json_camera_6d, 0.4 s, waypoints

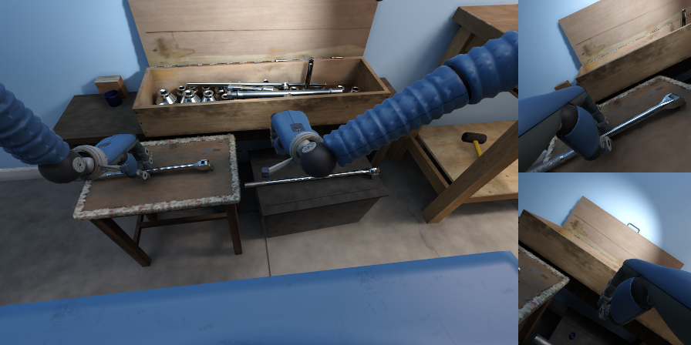R 68 -96 851, -6 24 97, -15 -96 22, 0, tips 27 64 199, 37 85 200, 7 86 200, -22 85 194. L -403 -8 863, 13 48 87, 13 86 -50, 10, tips 26 -56 198, 36 -91 200, 7 -92 199, -22 -93 193. Camera 1243, 0 -63 -78
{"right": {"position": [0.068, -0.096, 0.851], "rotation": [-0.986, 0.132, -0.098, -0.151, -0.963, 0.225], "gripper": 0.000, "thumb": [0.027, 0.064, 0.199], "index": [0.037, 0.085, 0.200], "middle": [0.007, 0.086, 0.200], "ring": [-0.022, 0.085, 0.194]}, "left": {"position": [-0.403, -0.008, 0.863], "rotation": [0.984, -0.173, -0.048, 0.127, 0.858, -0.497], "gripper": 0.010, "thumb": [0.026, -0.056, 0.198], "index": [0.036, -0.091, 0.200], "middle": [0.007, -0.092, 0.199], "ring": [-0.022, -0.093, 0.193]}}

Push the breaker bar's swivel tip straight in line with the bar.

{"right": {"position": [-0.038, -0.102, 0.811], "rotation": [-0.973, 0.179, -0.143, -0.214, -0.934, 0.286], "gripper": 0.000, "thumb": [0.027, 0.070, 0.197], "index": [0.037, 0.082, 0.199], "middle": [0.007, 0.086, 0.199], "ring": [-0.022, 0.085, 0.194]}, "left": {"position": [-0.404, -0.007, 0.864], "rotation": [0.984, -0.175, -0.043, 0.131, 0.860, -0.494], "gripper": 0.000, "thumb": [0.031, -0.091, 0.184], "index": [0.036, -0.070, 0.191], "middle": [0.007, -0.083, 0.195], "ring": [-0.022, -0.089, 0.192]}}
